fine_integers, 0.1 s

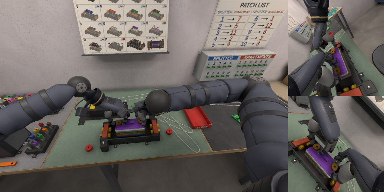R 459 -138 98, 0 1 -100, 100 1 0, 28, tips 15 25 124, 24 69 125, 6 68 125, -10 40 61, -21 38 56. L 487 -39 98, 0 0 -100, 16 99 0, 28, tips 15 -25 124, 24 -69 126, 6 -68 125, -10 -40 65, -21 -39 58. Base. Head -20 39. Camera 131 -30 518, 73 -27 -62, -35 -94 0
45858,-13847,9845,-22072,-22304,-96,2849,1518,2509,12432,2392,6868,12547,636,6849,12528,-965,3996,6123,-2143,3815,5605,48738,-3927,9788,-2540,-31287,-27,2831,1513,-2524,12421,2383,-6869,12557,586,-6842,12471,-958,-3985,6527,-2132,-3853,5802,0,0,0,-3565,6749

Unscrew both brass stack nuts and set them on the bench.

45899,-13773,9812,-26416,-17024,20,1916,1518,3009,12432,2392,6368,12547,636,6349,12526,-967,3998,6644,-2121,3901,5945,48851,-3965,9773,-9253,-29998,-35,1858,1512,-3024,12421,2383,-6269,12557,586,-6441,12571,-960,-3974,6550,-2129,-3936,5983,-7,0,-2,-3562,6749
